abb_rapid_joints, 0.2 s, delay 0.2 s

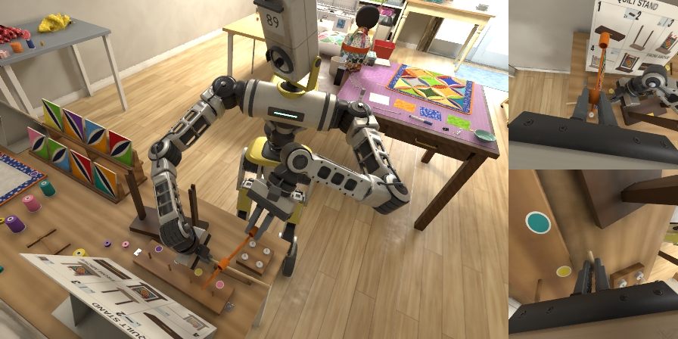R joints 58 30 -66 69 -95 88 135, 476 -142 833, -25 31 -92, -94 16 31, 8. L joints 79 21 -64 104 -122 89 51, 507 0 1089, 51 -28 -81, -40 -91 6, 17. Torso joints 436. Base. Camera 888 47 1659, -72 -12 -69, -24 97 8
T_ROB_R: MoveAbsJ [57.9,29.7,-66.1,68.8,-94.5,87.9,134.9], vmax, fine, tool0;
T_ROB_R: g_MoveTo 7.6;
T_ROB_L: MoveAbsJ [79.4,21.4,-64.1,103.7,-121.7,89.2,51.1], vmax, fine, tool0;
T_ROB_L: g_MoveTo 16.8;
Set_torso [435.7];
Set_base [0.0,0.0,0.0];

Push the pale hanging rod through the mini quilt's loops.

T_ROB_R: MoveAbsJ [62.2,35.2,-66.0,75.7,-96.2,91.7,134.5], vmax, fine, tool0;
T_ROB_R: g_MoveTo 0.0;
T_ROB_L: MoveAbsJ [78.7,24.7,-65.0,106.1,-121.1,83.2,37.1], vmax, fine, tool0;
T_ROB_L: g_MoveTo 0.0;
